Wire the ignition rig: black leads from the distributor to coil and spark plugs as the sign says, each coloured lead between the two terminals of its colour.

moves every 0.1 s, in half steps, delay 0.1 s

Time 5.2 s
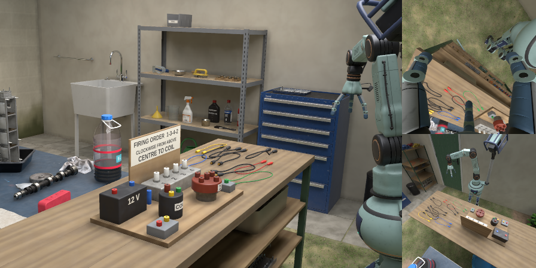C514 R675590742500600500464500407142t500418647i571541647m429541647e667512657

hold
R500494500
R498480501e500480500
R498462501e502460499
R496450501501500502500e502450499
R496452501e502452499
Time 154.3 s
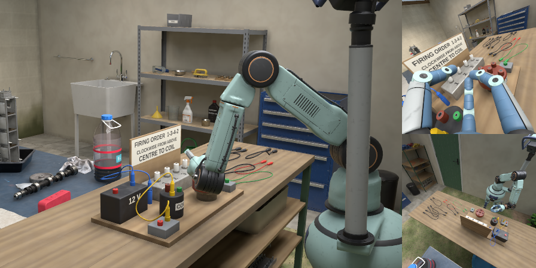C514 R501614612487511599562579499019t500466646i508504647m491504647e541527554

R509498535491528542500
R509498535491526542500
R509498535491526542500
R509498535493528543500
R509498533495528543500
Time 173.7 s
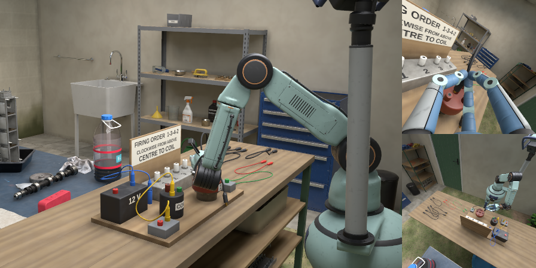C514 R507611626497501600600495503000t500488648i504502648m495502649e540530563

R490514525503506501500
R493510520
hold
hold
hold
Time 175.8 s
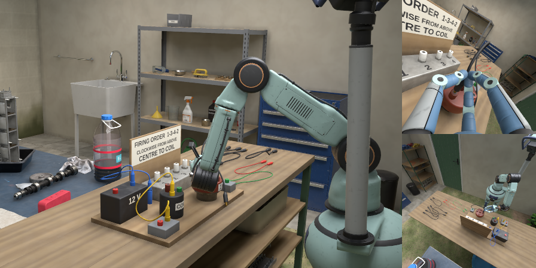C514 R507619630500508600600501500000t500488648i504502648m495502649e538533566

R501510502
R500512500
R500512500
R500500500
hold
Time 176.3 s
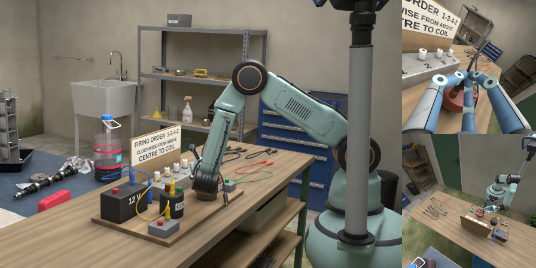C514 R507621630500508600600501500000t500488648i504502648m495502649e537535567

hold
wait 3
Rt500535474i459476454m542477453
R499500498t500530480i464479464m538480463
R499502496
R499506496t500530479i463479463m538479462
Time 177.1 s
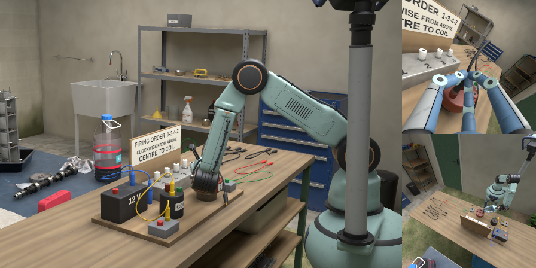C514 R507620630500508600600501500000t500488648i504502648m495502649e537534567

R499510498t500531479i462478462m539479461
R500512500t500533476i461477458m541478457
R500516500t500536473i458476452m543476451
R501520502t500537471i457475448m544476447
R499522503
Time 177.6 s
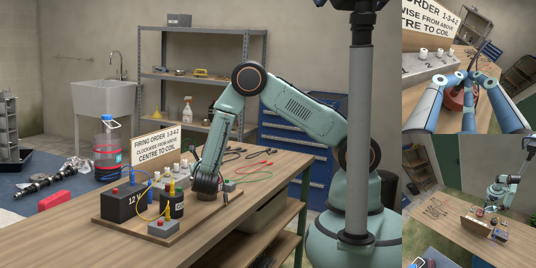C514 R507621630500507600600502500000t500488648i504502648m495502649e536536566

R499524503
R499522503
R499524503
R499528503
R496502501500500500500
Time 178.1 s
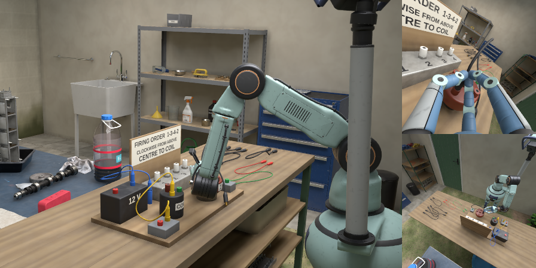C514 R507623630500507600600502500000t500490647i505502649m497502648e535538567

R496500501497500499500
hold
hold
hold
hold
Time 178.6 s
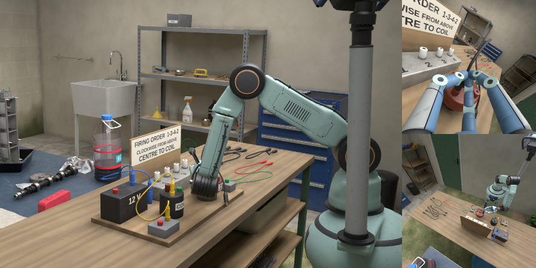C514 R507623630500507600600502500000t500490647i506501649m497501648e535537567

hold
R499506498497498497500t500511491i474487478m523487479
Rt500484499i504504499m493504500
R499506498497500499500t500483500
Rt500479502i501504499m495504500
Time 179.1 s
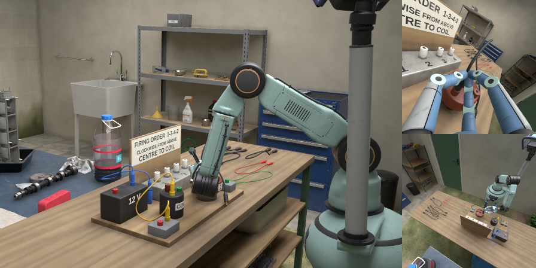C514 R507623630499508600600502500000t500487645i507501648m496501647e535537566

Ri500502499
Rm497501498
Rt500498500m496500499
hold
Rm499499501
